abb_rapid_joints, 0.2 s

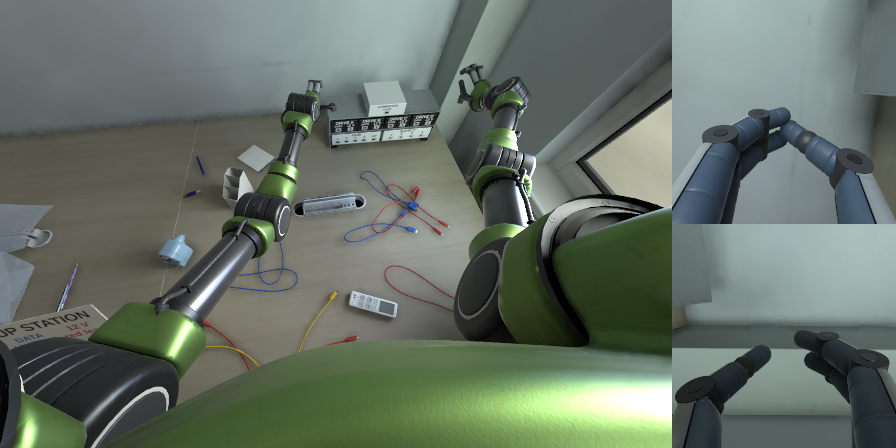R joints 39 62 32 33 -54 -53, 845 -661 1033, 100 2 0, 0 10 99, 25, tips 0 -20 146, 12 17 147, -12 25 147. L joints -24 53 49 -4 -52 5, 904 -120 1032, 94 -33 0, 0 0 -100, 0, tips 0 5 144, 12 -3 146, -12 -3 146. Torso joints 527. Base. Head -12 62. Camera 99 -17 1514, 46 -10 -88, -21 -98 0
T_ROB_R: MoveAbsJ [39.0,61.7,31.6,33.4,-53.7,-53.3], vmax, fine, tool0;
T_ROB_R: g_MoveTo 24.5;
T_ROB_R: Set_thumb [0.0,-20.2,145.8];
T_ROB_R: Set_index [11.5,17.4,146.6];
T_ROB_R: Set_middle [-11.5,25.4,147.0];
T_ROB_L: MoveAbsJ [-23.5,52.7,49.3,-4.2,-52.0,5.1], vmax, fine, tool0;
T_ROB_L: g_MoveTo 0.0;
T_ROB_L: Set_thumb [0.0,5.3,144.0];
T_ROB_L: Set_index [11.5,-3.2,146.4];
T_ROB_L: Set_middle [-11.5,-3.3,146.2];
Set_torso [527.2];
Set_base [0.0,0.0,0.0];
Set_head [-12.1,61.9];

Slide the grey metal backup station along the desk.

T_ROB_R: MoveAbsJ [39.0,61.6,31.9,33.3,-53.8,-53.1], vmax, fine, tool0;
T_ROB_R: g_MoveTo 14.3;
T_ROB_R: Set_thumb [0.0,-14.2,145.8];
T_ROB_R: Set_index [11.5,12.4,146.6];
T_ROB_R: Set_middle [-11.5,19.4,147.0];
T_ROB_L: MoveAbsJ [-23.5,52.7,49.4,-4.2,-52.2,5.1], vmax, fine, tool0;
T_ROB_L: g_MoveTo 0.3;
T_ROB_L: Set_thumb [0.0,4.8,143.9];
T_ROB_L: Set_index [11.5,-1.3,145.5];
T_ROB_L: Set_middle [-11.5,-1.2,145.2];
Set_torso [504.9];
Set_base [-0.2,0.1,0.0];
Set_head [-12.2,61.9];
